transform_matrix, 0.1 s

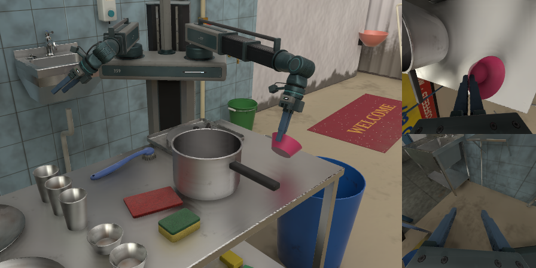R 483 -346 1003, 2 -79 -62, -96 16 -24, 60. L 724 473 932, 33 -25 -91, -71 57 -41, 3. Camera 1864 273 1455, -91 -5 -41, -5 100 0
right matrix: -0.286 -0.958 0.024 0.483 -0.595 0.158 -0.788 -0.346 0.751 -0.239 -0.615 1.003; gripper: 0.060
left matrix: -0.620 -0.714 0.326 0.724 -0.785 0.566 -0.252 0.473 -0.005 -0.412 -0.911 0.932; gripper: 0.003

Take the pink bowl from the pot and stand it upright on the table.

right matrix: -0.286 -0.958 0.024 0.483 -0.595 0.158 -0.788 -0.346 0.752 -0.239 -0.615 1.003
left matrix: -0.619 -0.755 0.214 0.728 -0.785 0.596 -0.169 0.471 0.000 -0.273 -0.962 0.920; gripper: 0.000
